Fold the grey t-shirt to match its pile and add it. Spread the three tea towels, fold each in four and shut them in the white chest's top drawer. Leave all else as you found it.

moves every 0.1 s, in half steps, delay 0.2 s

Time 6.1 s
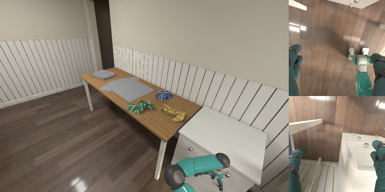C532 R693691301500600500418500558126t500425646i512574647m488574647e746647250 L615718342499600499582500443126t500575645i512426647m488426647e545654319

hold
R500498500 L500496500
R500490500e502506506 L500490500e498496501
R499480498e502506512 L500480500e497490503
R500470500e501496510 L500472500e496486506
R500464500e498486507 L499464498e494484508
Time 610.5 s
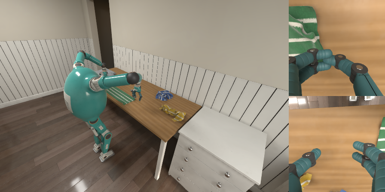C532 R490680522500600501428500570060t500461646i512538647m488537647e486593452 L362700665501600500438500579053t500530653i512459646m488459646e307599636

Lt500524493
Lt500511496i500498499
Lt500502499m500495498
L500500500498500500500t500497501i500503500m500499498
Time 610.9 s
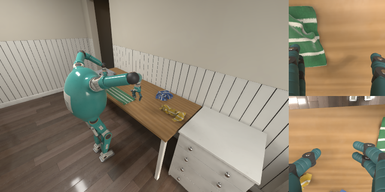C532 R490680522500600501428500570060t500461646i512538647m488537647e486593452 L362700665501600500438500579126t500576646i512423647m488427649e307599636

L500500498496500496500t500492502i500506501m500503499
L500500498494502494500t500497500i500501499m500500498
L500500500491502493500t500497501i500502501m500501499
L500500498487502493500t500501498i500500498m500498497
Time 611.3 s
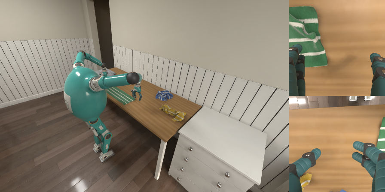C532 R490680522500600501428500570060t500461646i512538647m488537647e486593452 L363700664503600497439504579124t500571647i512429648m488431649e306600636

L500498498487502491500t500498499i500503499m500502498
L500498498487500491500t500493499i500507499m500506499
L500500498485500491500t500496501i500502501m500502501
L502498498487502489500t500499500i500502500m500502500
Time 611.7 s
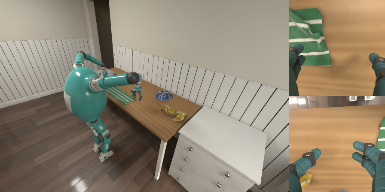C532 R490680522500600501428500570060t500461646i512538647m488537647e486593452 L363700664508599489440514579122t500570646i512431647m488431647e305601636

L502500498487502489500t500498499i500504499m500503499
L502498498487502491500t500491499i500510499m500509499
L502500498485502491500t500490499i500509499m500510499
L502500498487502491500t500491500i500505500m500510500
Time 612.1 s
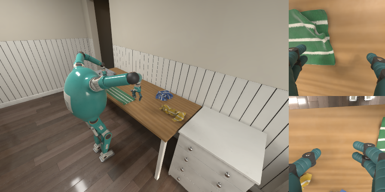C532 R490680522500600501428500570060t500461646i512538647m488537647e486593452 L363700663515597479442526577112t500565646i512437647m488436647e304603636

L500500498487502491500t500494500i500505500m500505500
L500498498487502489500t500495500i500506500m500505500
L502498498487500489500t500494500m500505500
L500500498487500491500t500493500i500505500m500505500
